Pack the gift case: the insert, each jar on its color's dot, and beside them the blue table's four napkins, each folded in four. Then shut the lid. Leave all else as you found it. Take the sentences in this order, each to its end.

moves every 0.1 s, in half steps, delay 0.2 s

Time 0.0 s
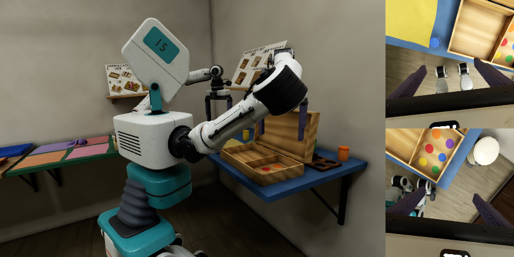C514 R577556423500600500570500428128e547509357 L533559511500600500570500428128e462504532

hold
R500496500 L500496500
R500486500e500486500 L500486500e500486500
R500474500e500472500 L500474500e500472500
R500462500e500462500 L500462500e500462500
R500454500e498456501 L500452500e501458497
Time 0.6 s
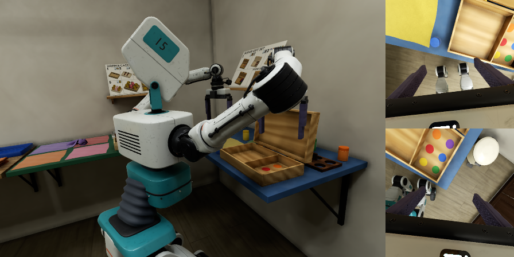C514 R577554423500600500570500428128e547508357 L533557511500600500570500428128e462503532

R500450500e499454503 L500450500e501456497
R500456500e500458500 L500456500e500458500
R500456500e500458500 L500456500e500458500
R500458500e500458500 L500458500e500458500
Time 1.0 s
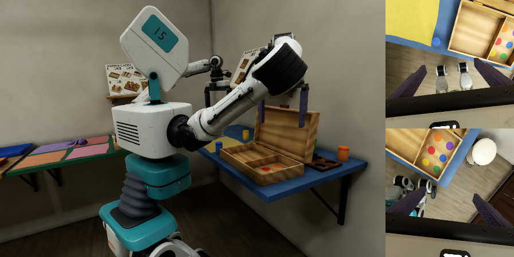C514 R577543423500600500570500428128e547499357 L533546511500600500570500428128e462494531

R500458500e500458500 L500458500e500458500
R500460500e500460500 L500460500e500458500
R500462500e500460500 L500462500e500460500
R500460500e500460500 L500460500e500460500
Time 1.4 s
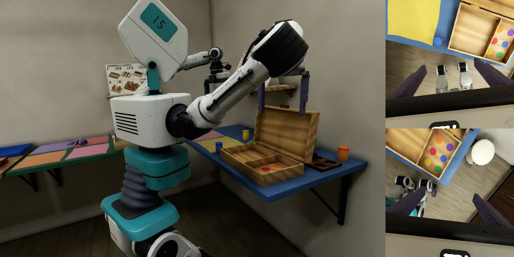C514 R577534423500600500570500428128e547489357 L533537511500600500570500428128e462485531

R500458500e500460500 L500458500e500460500
R500462500e500460500 L500462500e500460500
R500464500e500462500 L500464500e500460500
R500464500e501464497 L500466500e499462503
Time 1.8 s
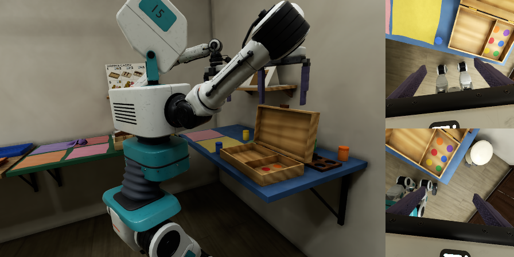C514 R577525423500600500570500428128e547480357 L533528511500600500570500428128e462476531

R500472500e503466496 L500472500e500464504
R500486500e503480496 L500486500e500478504
hold
hold
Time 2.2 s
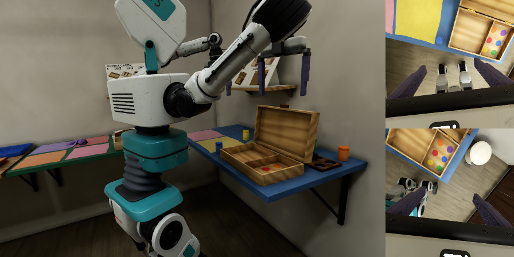C514 R577518423500600500570500428128e547472357 L533521511500600500570500428128e462468532

L500498500
hold
hold
R503500501500502500500
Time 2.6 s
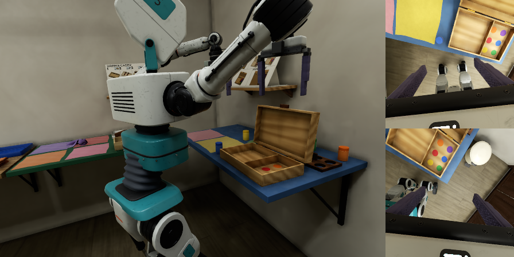C514 R577518423500600500570500428128e547472357 L533522511500600500570500428128e462467532

R504500503500508500497
R508502507500514500500
R512504509500518500494
R518504511500524500500
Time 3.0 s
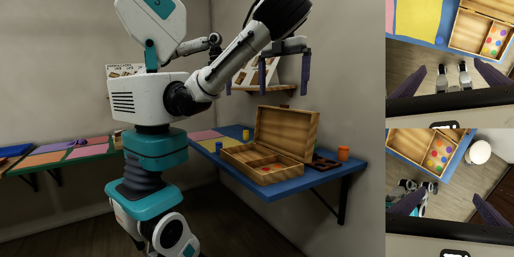C514 R577519423500600500567500426128e547471357 L533521511500600500570500428128e462467532

R520504512500530500500
R522506515500534500500
R522506515500536500495
R522506515502536499500
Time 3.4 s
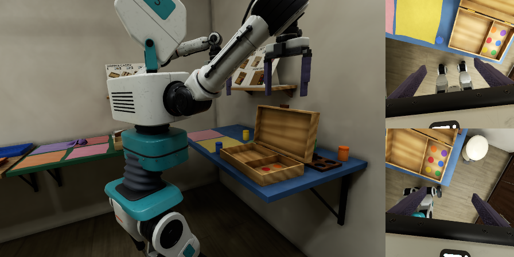C514 R581520426500600500551500414122e547468360 L533521511500600500570500428128e462467532

R522506515502534499497
R524506514500532500500
R523506512500534500497
R522506515499534498500
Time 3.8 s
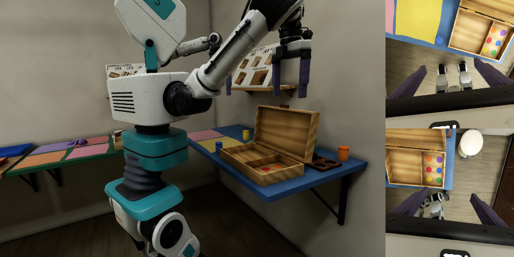C514 R586521429500600500526500403114e548465365 L533521511500600500570500428128e462467532

R522506515499534498500
R522506515502534499500
R521504513502532499495
R521504513500532500500
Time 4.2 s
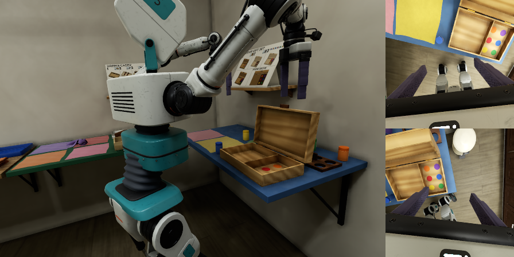C514 R591522432500600499500499400111e549462370 L533521511500600500570500428128e462467532

R522506515500534500497e514502520
R522506515500534500500e516506516
R524508514502534499497e514504517
R524506514502534499500e512502521
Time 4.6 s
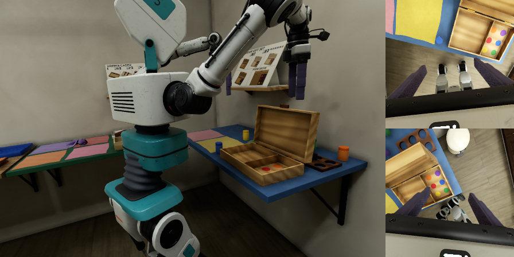C514 R596524436500600500474500403103e550461375 L532521511500600500570500428128e462467532

R522506515500534500497e514504520
R522506515500534500500e517508518
R522506515499534498497e518512515
R522506515501532497500e516510516
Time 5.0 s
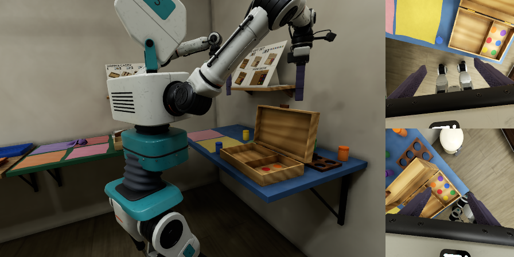C514 R601525439499600500450500413097e553462380 L533521511500600500570500428128e462467532

R521506513502532499500e513508518
R521506513500534500500e512506521
R522506515500534500494e513506523
R522504515502534499500e512506521
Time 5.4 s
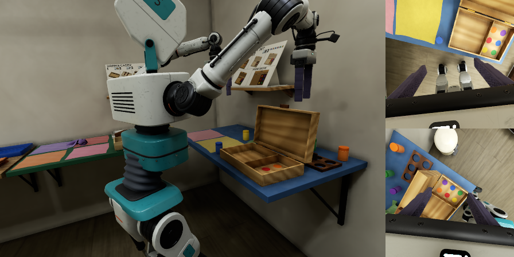C514 R606526442500600500430500429094e557464384 L533522511500600500570500428128e462467532

R524504514502534499497e512508516
R522504515503534498500e511508515
R522504515505534497497e510508510
R522504515505534497500e509508511
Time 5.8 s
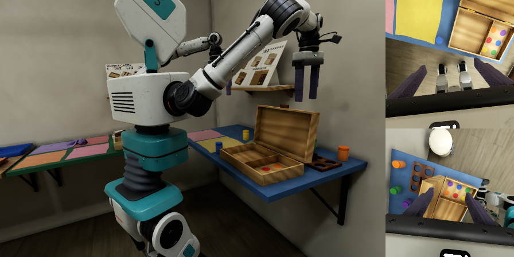C514 R611527445500600501414500450085e560465389 L533521511500600500570500428128e462467532

R522504515505532497496e510508510
R520504516506532499500e510508510
R520504516506534499497e507506512
R520502516505532497500e507506512
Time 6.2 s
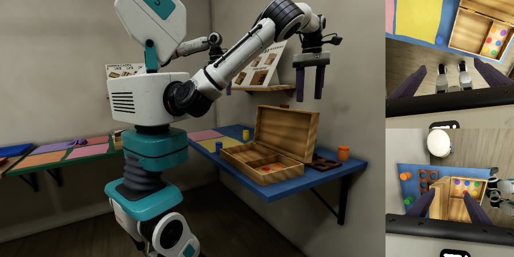C514 R615528449502600504404503473078e562467391 L533521511500600500570500428128e462467532

R522502515505532497496e509510508
R522502515505534497500e509510508
R524504514506534499497
R522504515506534499500
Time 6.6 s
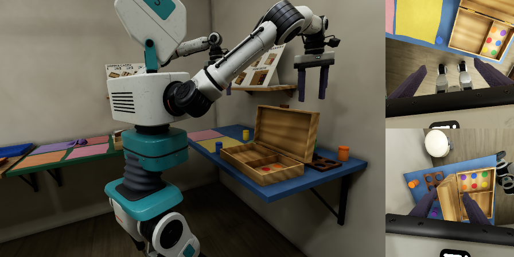C514 R620529452505600507400505499071e563469394 L533521511500600500570500428128e462467532

R522504515505534497496e509510511
R522502515505534497500e510512510
R523504512505534497497
R522504515505532497500
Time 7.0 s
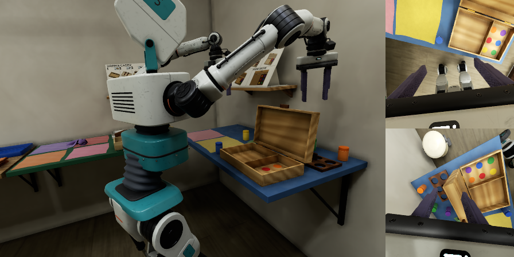C514 R625530455508599510403506525064e565470397 L533521511500600500570500428128e462467532

R520502516505532497497
R522502515506532499500
R523504512506534499496
R524504514505534497500e505508518
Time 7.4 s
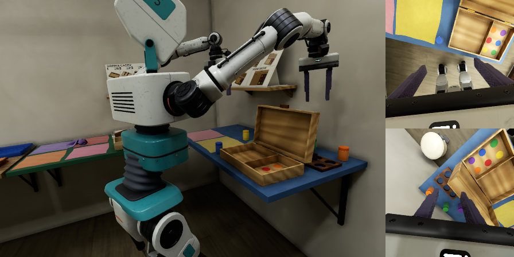C514 R630530458512599511413505549058e566471400 L533521511500600500570500428128e462467532

R522502515505532497497e508510518
R521502513503532498500
R522504515505534497496
R522504515505534497500
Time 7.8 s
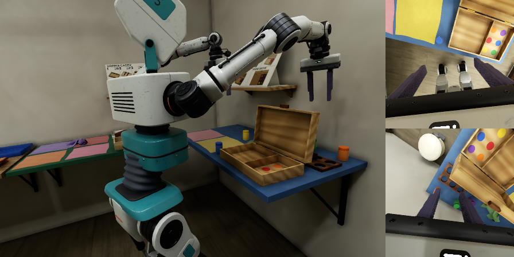C514 R635531461516598511428504569051e567473405 L533521511500600500570500428128e462467532

R523502512505534497500
R520502512506530499500e507514521
R518502511504526500497e509520516
R514502508502520499500e509518511
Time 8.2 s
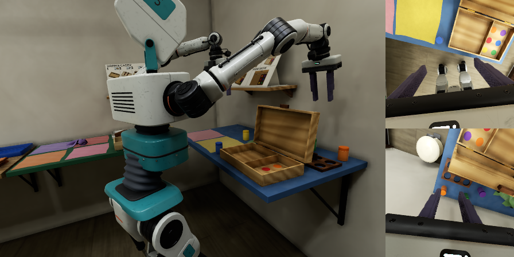C514 R640532464520597510448502586047e567474410 L533521511500600500570500428128e462467532

R510502506502514499500e504512507
R506502503502508499500e504508503
Re502504499
hold
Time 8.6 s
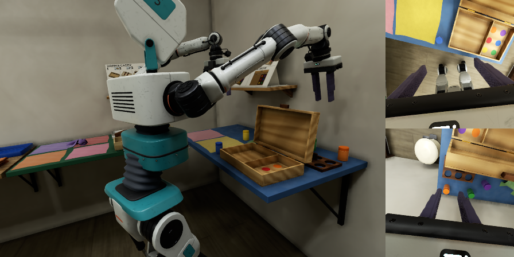C514 R642532466522597509461500592044e569478413 L533521511500600500570500428128e462467532

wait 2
R499498498
B501500500
R495500496 B503500500
R494502494 B504500500
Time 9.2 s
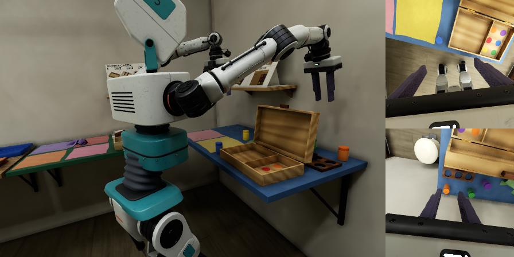C514 R642532466522597510461500592044e569478413 L533521511500600500570500428128e462467532

R493502492 B505500500
R491500492 B506500500
R490498490 B508500500
R489500488 B509500500
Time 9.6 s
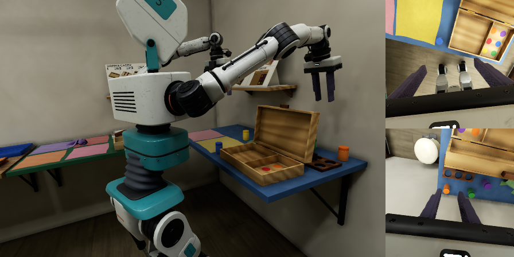C514 R642532466522597510461500592044e570477412 L534521512500600500570500428128e463467533

R486500487 B509500500
R485500486 B510500500
R484500484 B512500500
R483502482 B513500500
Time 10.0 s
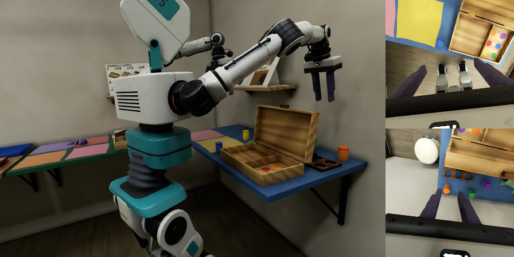C514 R642532466522597509461500592044e572475409 L536521514500600500570500428128e465467536

R480502481 B513500500
R478498480 B514500500
R478498480 B515500500
R479502480 B515500500
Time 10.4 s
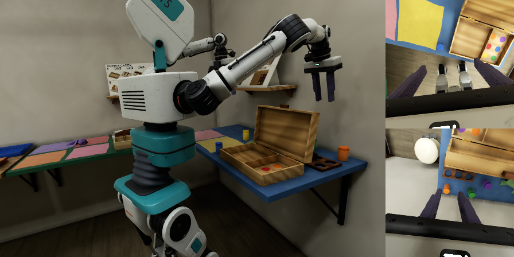C514 R642532466522597509461500592044e575473406 L540522518500600500570500428128e469467540

R478502478 B515500500
R476498477 B516500500
R476500477 B517500501
R478502478 B517500501
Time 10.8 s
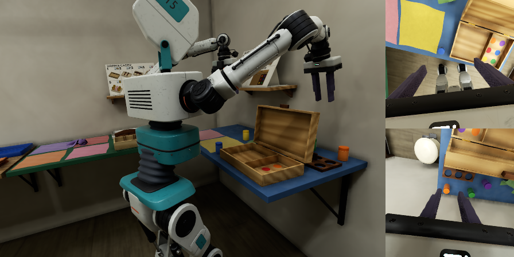C514 R642532466522597510461500592044e578472403 L545521523500600500570500428128e474467544

R477500479e495508466 B517500500
R475500475 B517500500
R475500475 B516500500
R476500477 B516500500
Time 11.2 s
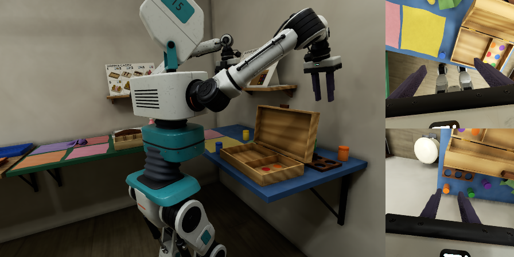C514 R642532467522597510461500592044e582473400 L550522528500600500570500428128e479467549

R476500477 B516500500
R478500478 B516500500
R479500480 B516500500
R479500480 B515500500
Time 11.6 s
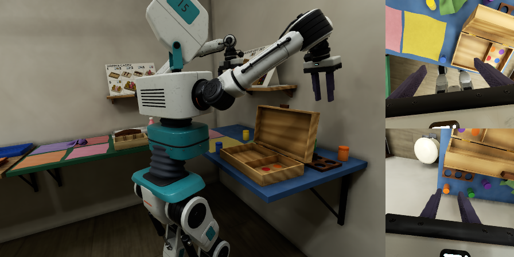C514 R642532466522597510461500592044e585474398 L555521533500600500570500428128e484467554

R478500480 B514500500
R480500481 B514500500
R483500482 B513500500
R484502484 B512500500
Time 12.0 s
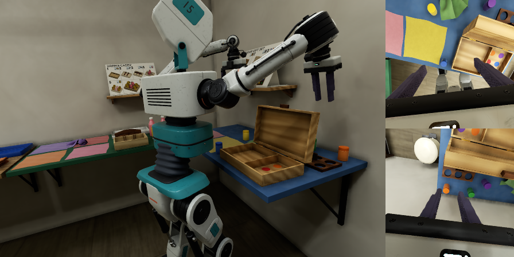C514 R642532467522597510461500592044e588476396 L560521538500600500570500428128e489467559

R482500485 B511500500
R485500486 B510500500
R488500486 B509500500
R489500488 B508500500
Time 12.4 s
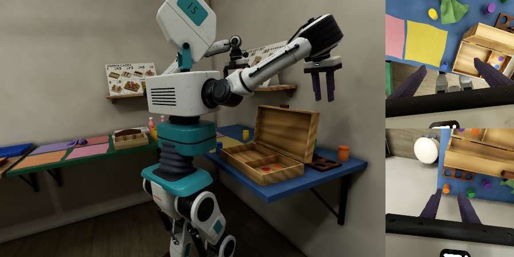C514 R642532467522597510461500592044e590478396 L564521542500600500570500428128e493467563

R491500492 B507500500
R492500493 B505500500
R493500495 B504500500
R495500496 B503500500
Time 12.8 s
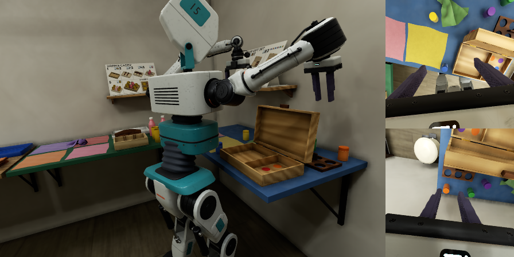C514 R643532467522597510461500592044e592480395 L567521544500600500570500428128e496467565

R498500497
R499500498
hold
hold
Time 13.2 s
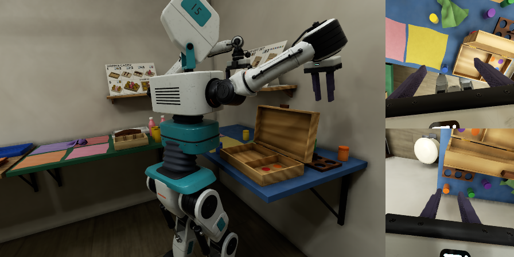C514 R643532467522597509461500592044e593481395 L568521545500600500570500428128e497467566

hold
R503510510497500504504
R505520520496500509513
R508530535494502515500
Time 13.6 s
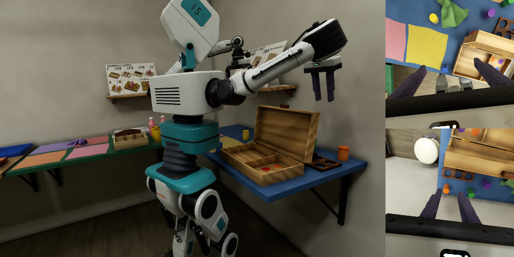C514 R642532466522597510461500592044e593481395 L567521545500600500570500428128e496467566

R508538543494502517527
R508552551491502521500
R509566552490502524511
R506578540494502517500
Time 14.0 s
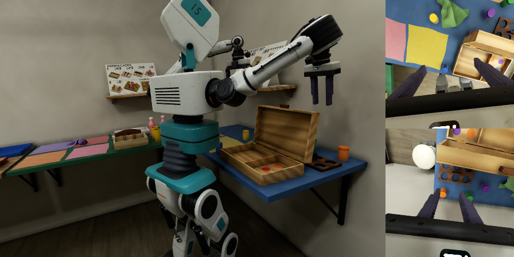C514 R644538473512599505462500592061e596476406 L567521545500600500570500428128e496467566

R502586524
R498590508
R495594498e518534495
R495598496e518536495
